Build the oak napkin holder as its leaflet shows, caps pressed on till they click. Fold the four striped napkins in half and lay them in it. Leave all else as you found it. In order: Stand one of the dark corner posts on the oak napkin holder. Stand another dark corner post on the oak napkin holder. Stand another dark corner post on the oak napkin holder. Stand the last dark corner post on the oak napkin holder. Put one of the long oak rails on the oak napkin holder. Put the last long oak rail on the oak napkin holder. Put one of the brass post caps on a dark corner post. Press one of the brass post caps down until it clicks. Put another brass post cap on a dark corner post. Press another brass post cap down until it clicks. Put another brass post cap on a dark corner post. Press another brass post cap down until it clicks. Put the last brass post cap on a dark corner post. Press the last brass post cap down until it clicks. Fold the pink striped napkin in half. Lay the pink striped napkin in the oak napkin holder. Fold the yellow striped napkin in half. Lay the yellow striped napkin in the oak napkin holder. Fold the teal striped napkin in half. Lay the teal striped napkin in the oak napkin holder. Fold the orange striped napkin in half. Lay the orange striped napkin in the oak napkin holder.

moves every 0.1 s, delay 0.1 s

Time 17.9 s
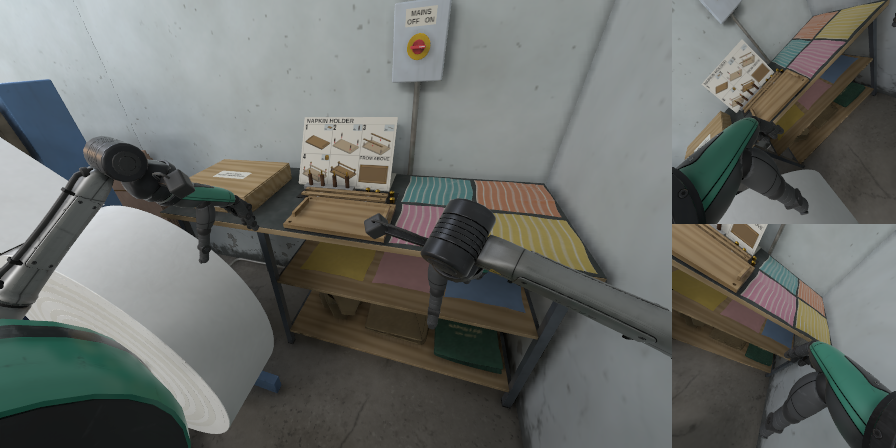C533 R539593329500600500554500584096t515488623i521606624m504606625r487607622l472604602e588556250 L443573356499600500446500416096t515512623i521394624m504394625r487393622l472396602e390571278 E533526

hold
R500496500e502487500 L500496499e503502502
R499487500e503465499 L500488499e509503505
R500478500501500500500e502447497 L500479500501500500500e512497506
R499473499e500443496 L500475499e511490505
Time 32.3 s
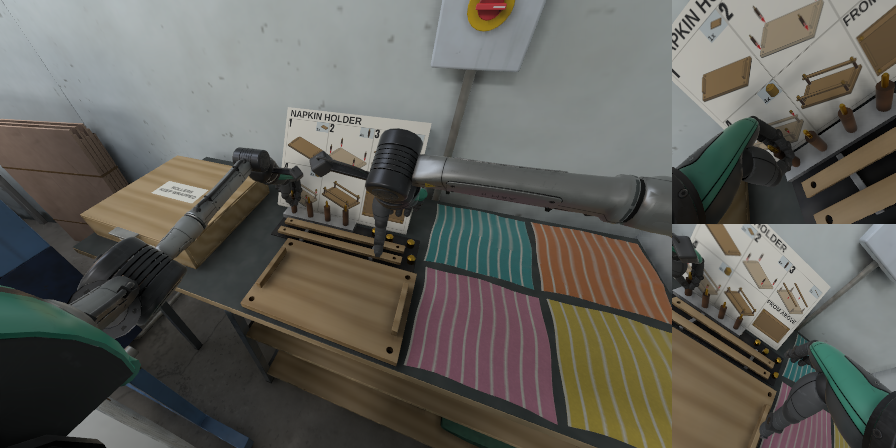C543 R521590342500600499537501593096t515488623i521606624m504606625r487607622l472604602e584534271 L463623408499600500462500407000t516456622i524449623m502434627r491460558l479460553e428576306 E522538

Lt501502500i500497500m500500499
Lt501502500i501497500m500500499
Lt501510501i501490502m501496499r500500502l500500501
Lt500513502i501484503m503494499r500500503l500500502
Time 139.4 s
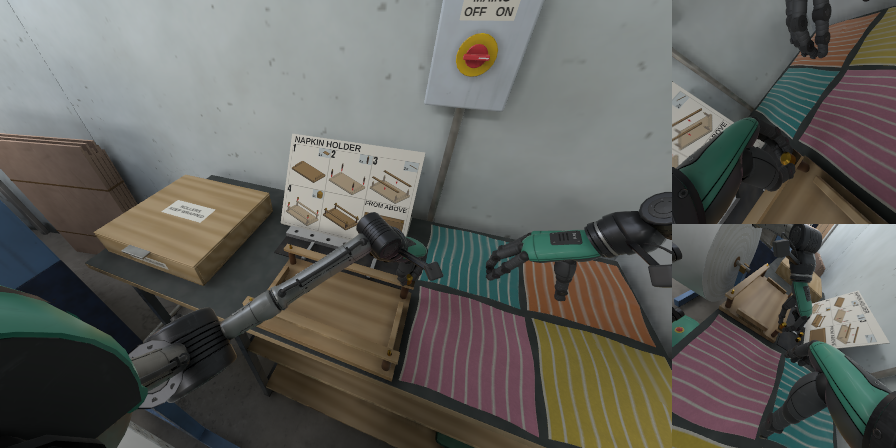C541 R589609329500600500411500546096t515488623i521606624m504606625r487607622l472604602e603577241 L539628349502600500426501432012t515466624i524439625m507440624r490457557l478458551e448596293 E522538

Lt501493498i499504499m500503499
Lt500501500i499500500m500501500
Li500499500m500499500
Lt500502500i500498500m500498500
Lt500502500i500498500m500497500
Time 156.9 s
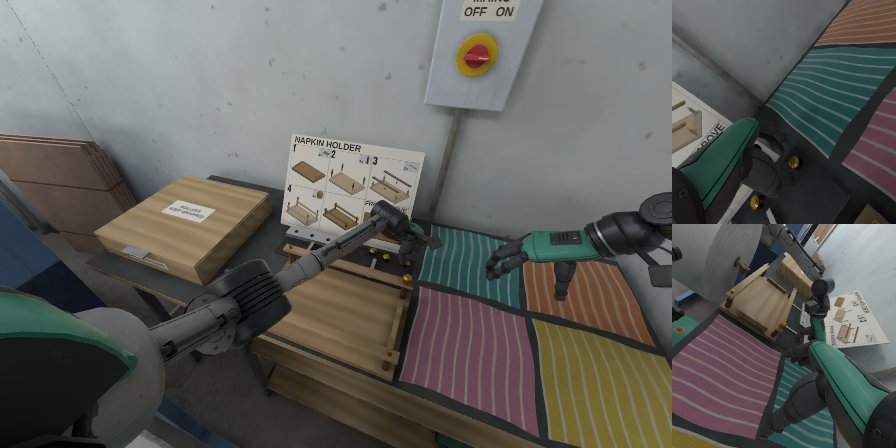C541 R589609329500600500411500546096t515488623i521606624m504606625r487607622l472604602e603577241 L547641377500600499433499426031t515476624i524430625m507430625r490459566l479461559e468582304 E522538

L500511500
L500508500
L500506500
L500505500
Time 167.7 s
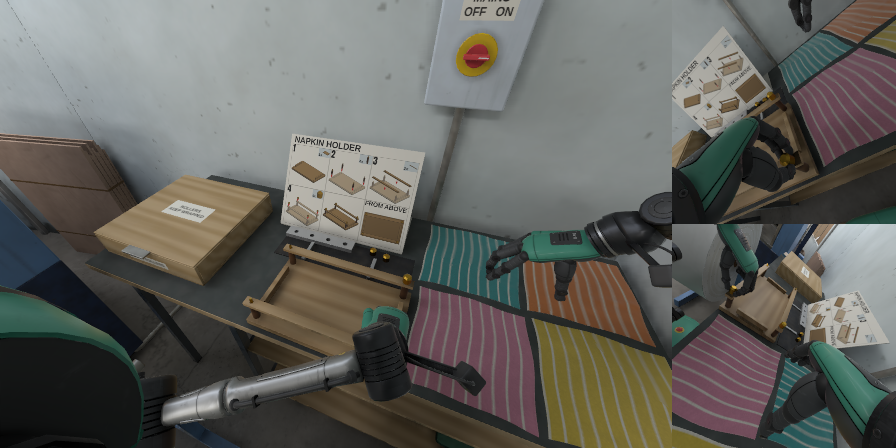C541 R589609329500600500411500546096t515488623i521606624m504606625r487607622l472604602e603577241 L522628307500600501471501404012t515468624i524441625m506441625r490457557l478459552e433604275 E522538

Lr500501502l500500502
Lr500501502
Ll501500501
hold
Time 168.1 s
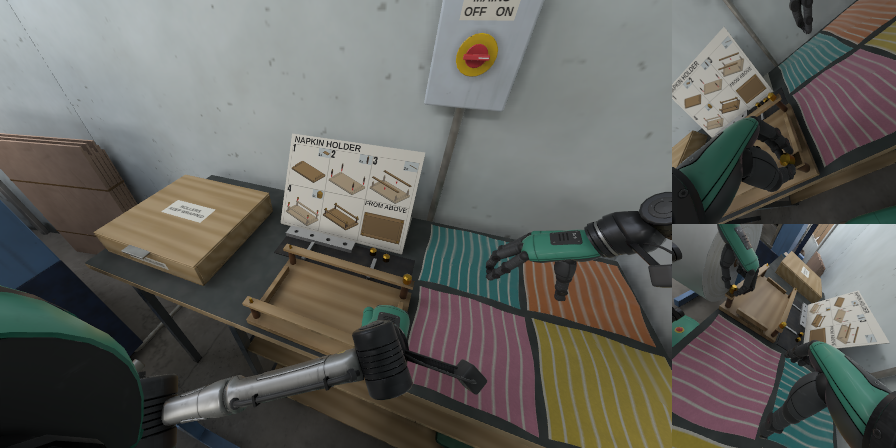C541 R589609329500600500411500546096t515488623i521606624m504606625r487607622l472604602e603577241 L522627307500600501471501404012t515468624i524440625m506440625r490459560l478459554e434604275 E522538

hold
L500500499
L500501499
L500502500
L500503500
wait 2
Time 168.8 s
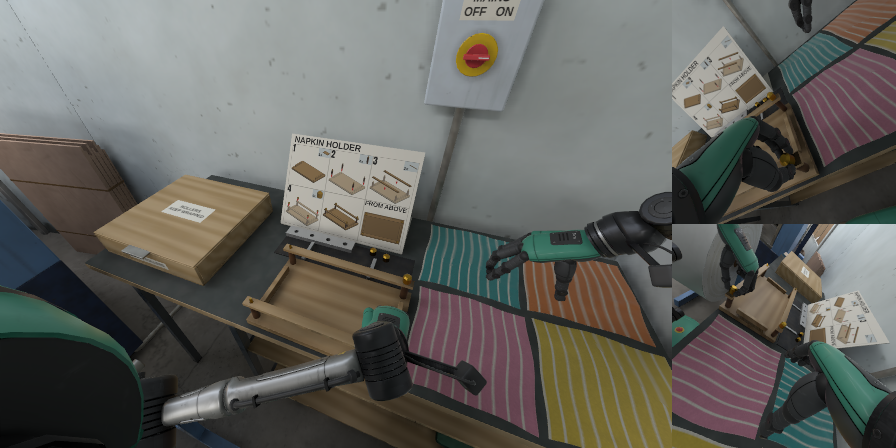C541 R589609329500600500411500546096t515488623i521606624m504606625r487607622l472604602e603577241 L523628307500600501471501404012t515468624i524440625m506440625r490459560l479459554e434604275 E522538

hold
Lt500498500i500501500m500501500
Lt500501500i500501500m500501500
Li500499500m500499500
Lt500502500i500498500m500498500
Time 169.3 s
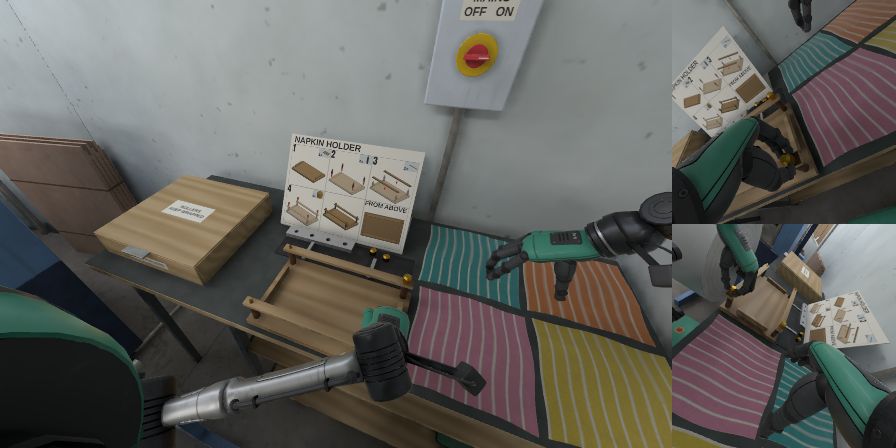C541 R589609329500600500411500546096t515488623i521606624m504606625r487607622l472604602e603577241 L523628307500600501471501404014t515469625i524440626m506440625r490459560l479459554e433604275 E522538

Lt500502500i500497500m500497500
Lt500502500i500497500m500497500
hold
Li500498500m500498500r500500502l500500501
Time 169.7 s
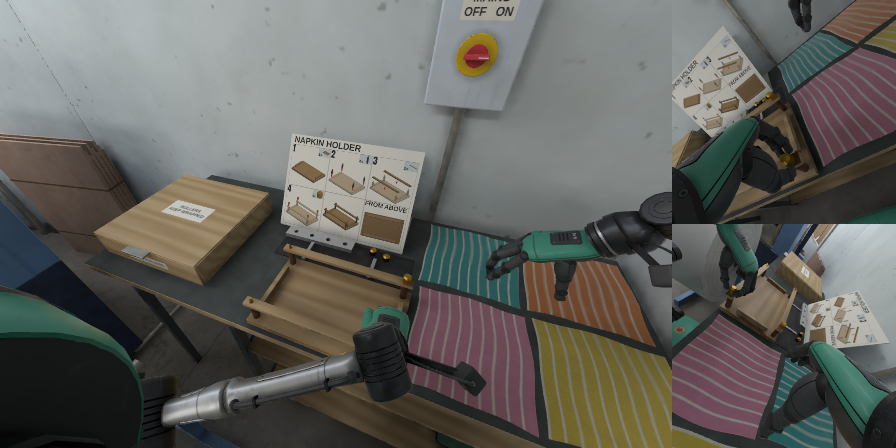C541 R589609329500600500411500546096t515488623i521606624m504606625r487607622l472604602e603577241 L523628307500600501471501404018t515471624i524438626m506437625r490459560l479459554e433604275 E522538

Lr500501503
Li500499500r500501504l500500503
Lr500501503l500500502
Lr500500502
Lr500500502l500500501
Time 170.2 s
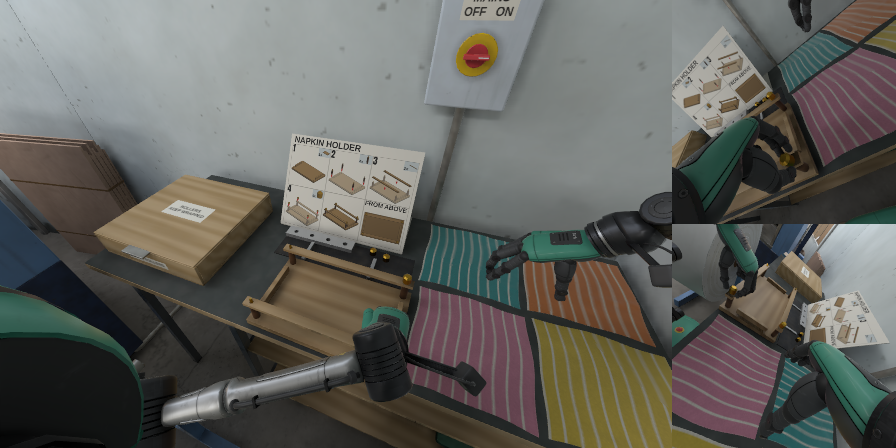C541 R589609329500600500411500546096t515488623i521606624m504606625r487607622l472604602e603577241 L523628307500600501471501404021t515471624i524436626m506436625r490460564l478459557e433604275 E522538

L500499500
L500497500
L500494500l500501501
L500492500
L500491500
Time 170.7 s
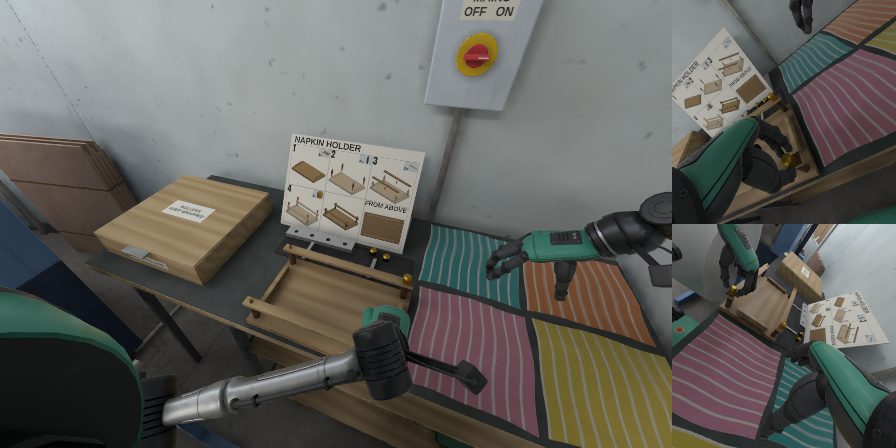C541 R589609329500600500411500546096t515488623i521606624m504606625r487607622l472604602e603577241 L523626307500600501471501404021t515471624i524436626m506436625r490460566l478460558e434604275 E522538

L500490500l501500501
L500491501l501500501
L500493501
L500496500l500501501
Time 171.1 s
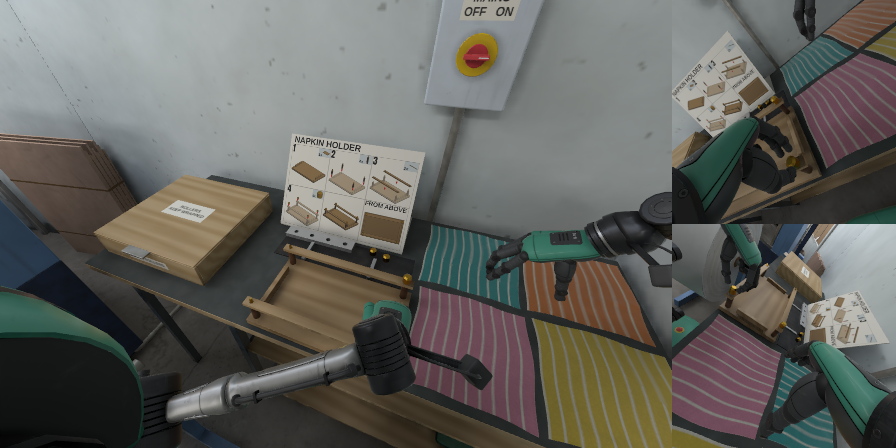C541 R589609329500600500411500546096t515488623i521606624m504606625r487607622l472604602e603577241 L523623307500600501470501404021t515471624i524436626m506436625r490460566l479460559e435604276 E522538

L500498500
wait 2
Lt500495500i500506500m500505500
hold
Lt500495500i500506500
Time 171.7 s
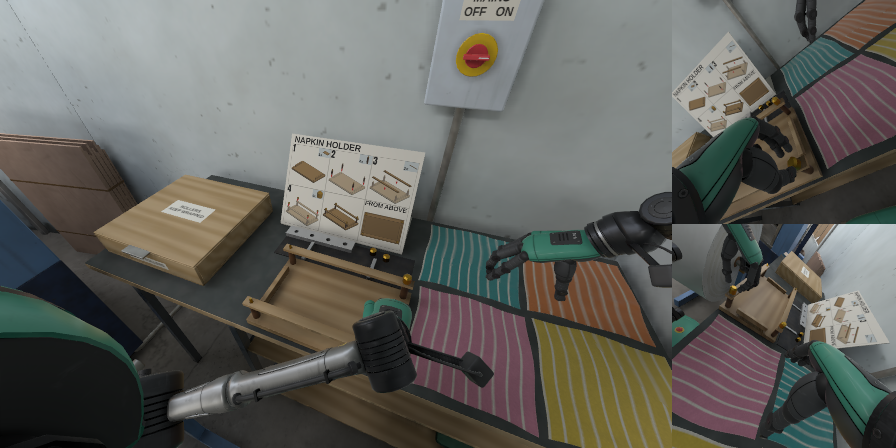C541 R589609329500600500411500546096t515488623i521606624m504606625r487607622l472604602e603577241 L523622307500600501471501404019t515471624i524436626m506436625r490460566l478461560e436604276 E522538

Lt500495500i500506500m500505500
Lt500496500i500506500m501505500
Lt500495500i500506500
Lt500495500i500505500m500505500
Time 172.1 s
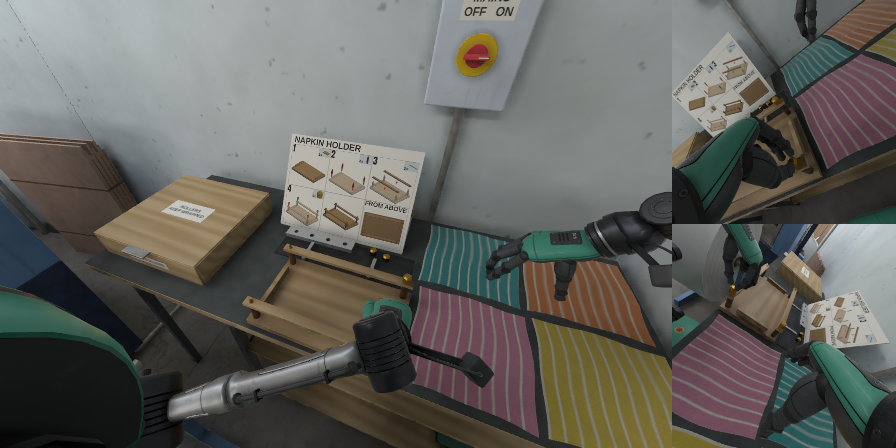C541 R589609329500600500411500546096t515488623i521606624m504606625r487607622l472604602e603577241 L523622307500600501471501404006t515464624i524444626m506443625r490460566l478461560e436604276 E522538

Lt500495500m500505500
Lt500495500
Lt500495499i499504499m500502499l501500499
Lt500492497i499505498m499504498r500500498l501499498
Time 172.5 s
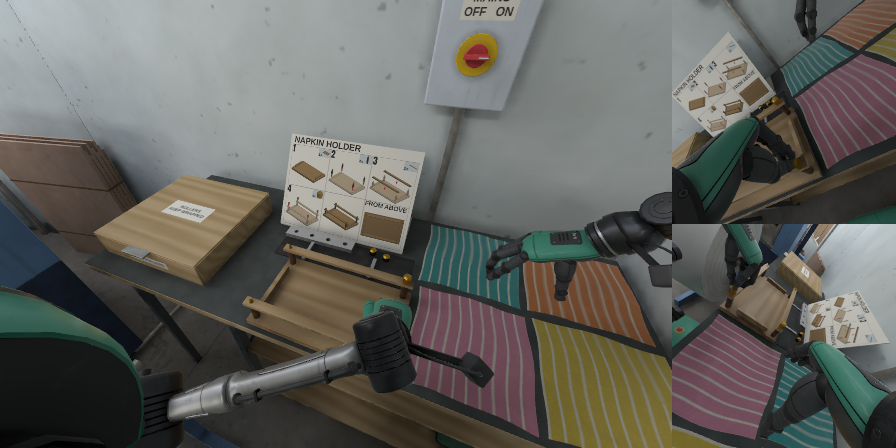C541 R589609329500600500411500546096t515488623i521606624m504606625r487607622l472604602e603577241 L523622307500600501471501404000t515459625i524449626m507448626r490460566l478461560e436604276 E522538

Lt500494497i499504498m499503498r500500497l501500497
Lt500497499i499502499m500502499r500500497
Lt501496499r500500497l500500497
L500501500r500499498
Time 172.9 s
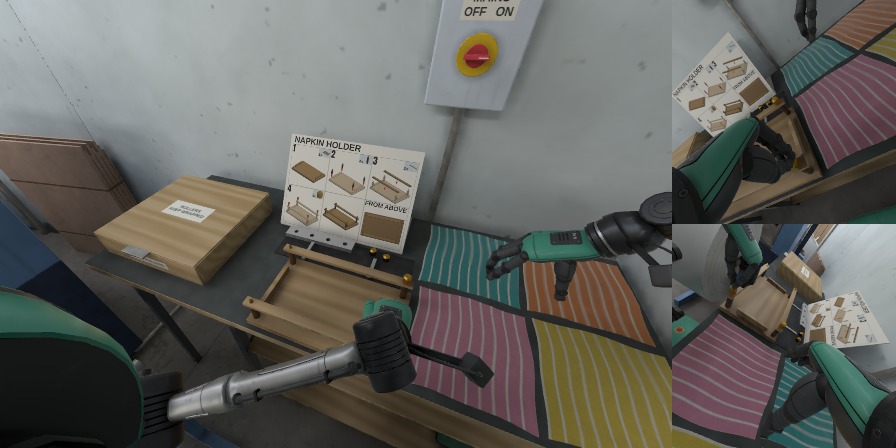C541 R589609329500600500411500546096t515488623i521606624m504606625r487607622l472604602e603577241 L523622307500600501471501404000t515458624i524450625m506449625r490460563l479461557e436604276 E522538

L500503500r500499498e497498502
L500504500l500499499e497498502
L499503500
L499504499t501493498i499505498m500503499
